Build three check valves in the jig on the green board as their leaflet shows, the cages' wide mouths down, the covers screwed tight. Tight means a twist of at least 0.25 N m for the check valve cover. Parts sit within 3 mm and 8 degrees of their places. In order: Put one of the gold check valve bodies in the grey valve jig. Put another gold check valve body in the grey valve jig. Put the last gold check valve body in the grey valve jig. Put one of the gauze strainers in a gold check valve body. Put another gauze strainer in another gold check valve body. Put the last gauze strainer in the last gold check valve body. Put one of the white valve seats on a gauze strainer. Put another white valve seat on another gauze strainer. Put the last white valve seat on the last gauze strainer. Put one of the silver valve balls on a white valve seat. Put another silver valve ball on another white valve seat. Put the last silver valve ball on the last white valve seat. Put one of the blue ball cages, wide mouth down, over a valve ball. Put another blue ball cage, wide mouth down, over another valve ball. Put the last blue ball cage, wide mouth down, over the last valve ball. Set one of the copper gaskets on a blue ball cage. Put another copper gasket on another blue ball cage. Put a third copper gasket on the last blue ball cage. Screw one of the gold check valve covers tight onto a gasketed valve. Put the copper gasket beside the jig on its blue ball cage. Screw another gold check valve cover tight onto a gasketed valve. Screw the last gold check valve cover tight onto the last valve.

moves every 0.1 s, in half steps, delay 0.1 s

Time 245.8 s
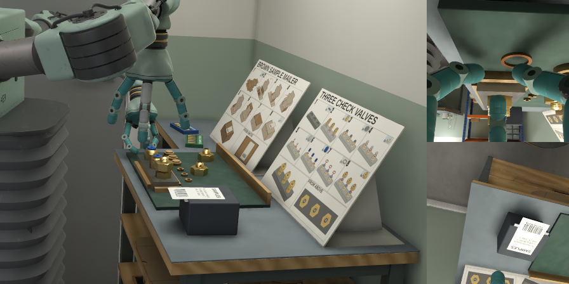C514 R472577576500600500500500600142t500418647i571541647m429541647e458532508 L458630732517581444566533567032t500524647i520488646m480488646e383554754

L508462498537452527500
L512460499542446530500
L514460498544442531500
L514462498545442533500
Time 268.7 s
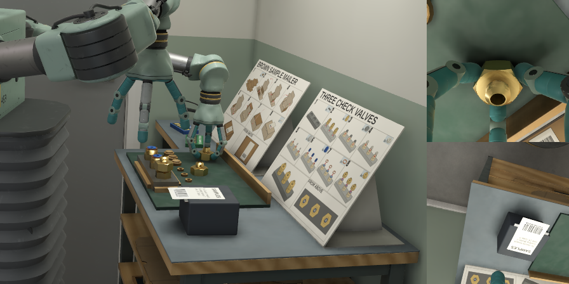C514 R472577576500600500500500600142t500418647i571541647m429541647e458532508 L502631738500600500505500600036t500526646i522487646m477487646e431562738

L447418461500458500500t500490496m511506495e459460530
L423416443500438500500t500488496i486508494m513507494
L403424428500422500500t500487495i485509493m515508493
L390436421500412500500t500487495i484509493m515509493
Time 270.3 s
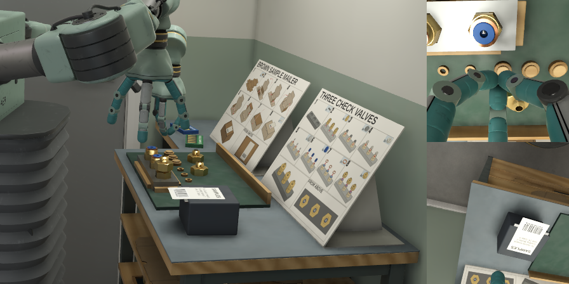C514 R472577576500600500500500600142t500418647i571541647m429541647e457532508 L473613717500600500430500571001t500508647i507496648m492495647e411555749

L513498509500492500500t500513499i513492499m488493499
L526498520500484500500t500526501i520488499m481489500
L547500533500472500500t500521500i519489500m482489500
L565504546500462500500m488493500
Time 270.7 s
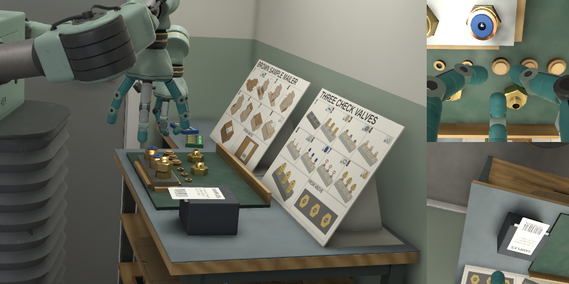C514 R472577575500600500500500600142t500418647i571541647m429541647e457532508 L477613720499600500425500566040t500530648i523486647m476486647e412556748

L580512556501452498500
L586522561501450498500t500501499
L578534555501454498500
L560540543500462500500
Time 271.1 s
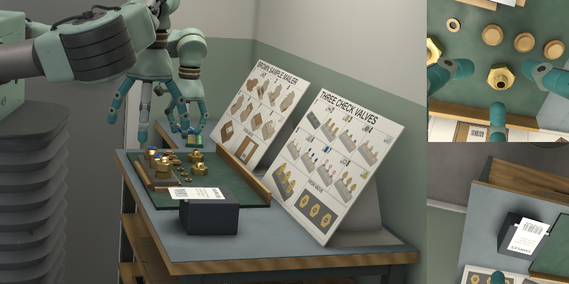C514 R472577576500600500500500600142t500418647i571541647m429541647e457532508 L490616729500600500411500545052t500534647i530483647m471483647e421557745

L537540527
L516534514
L505520505501496498500
hold
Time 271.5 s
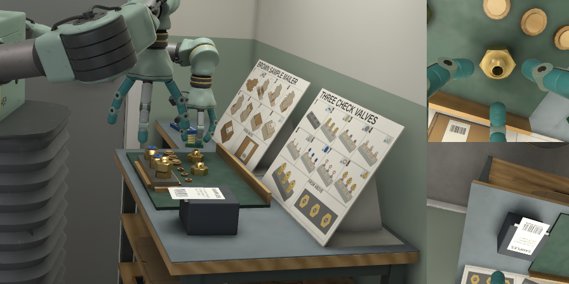C514 R472577576500600500500500600142t500418647i571541647m429541647e457532508 L494622733499600499407500536052t500534646i530483647m471483647e425560743

hold
hold
L497516497
L497536497500498500500
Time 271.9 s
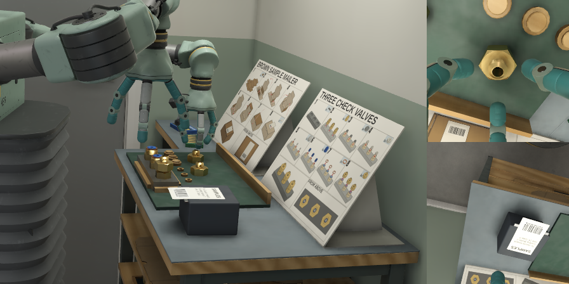C514 R472577575500600500500500600142t500418647i571541647m429541647e457532508 L495623733500600500407500536052t500534646i530483647m471483647e424561743

L497552497
L498552499
L498544499
L498530499
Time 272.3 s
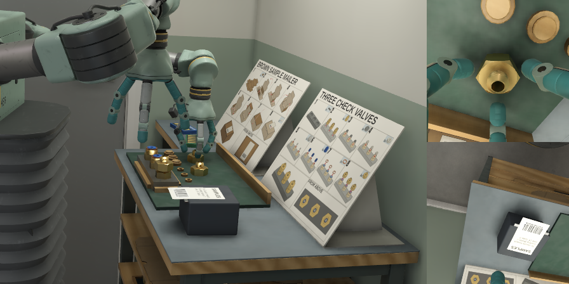C514 R472577576500600500500500600142t500418647i571541647m429541647e457532508 L495631732500600500406500535052t500534646i530483647m471483647e425564742

L498516499
hold
hold
hold
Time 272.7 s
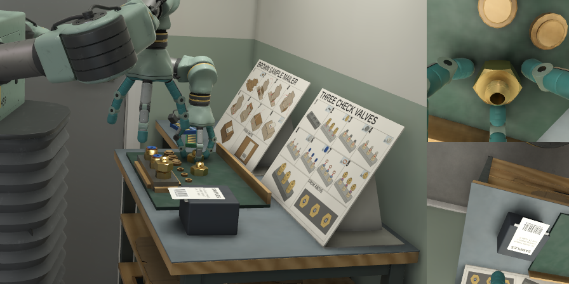C514 R472577575500600500500500600142t500418647i571541647m429541647e457532508 L495634732500600500406500535052t500534646i530483647m471483647e425566742

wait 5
Lt500496500i495503499m504502500
hold
Lt500496500i495503500m504502500
Lt500496500i496502500m504503500
Lt500496500i496502500m504503500
